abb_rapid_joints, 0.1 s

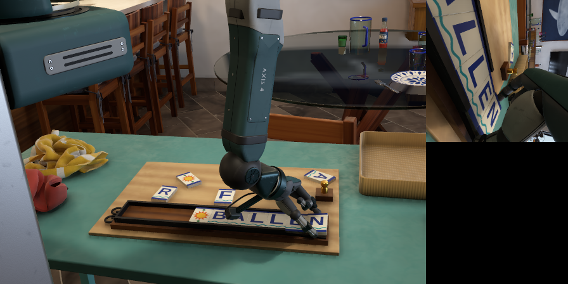R joints 16 95 97 -64 -55, 505 -151 39, 27 -59 -76, 91 41 0, 45, tips 16 6 124, 15 87 125, 7 45 66. Torso joints 943. Base. Camera -256 -573 590, 68 62 -39, 65 -76 -7
MoveAbsJ [16.5,94.5,96.8,-64.0,-54.8], vmax, fine, tool0;
g_MoveTo 44.5;
Set_thumb [15.6,6.3,124.0];
Set_index [14.7,86.8,125.1];
Set_middle [6.6,44.7,65.5];
Set_torso [943.0];
Set_base [0.0,0.0,0.0];

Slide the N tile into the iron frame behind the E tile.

MoveAbsJ [15.0,94.0,98.6,-63.9,-52.8], vmax, fine, tool0;
g_MoveTo 29.6;
Set_thumb [15.9,13.3,124.0];
Set_index [15.5,79.5,125.2];
Set_middle [6.6,44.8,65.4];
Set_base [0.1,0.0,0.0];
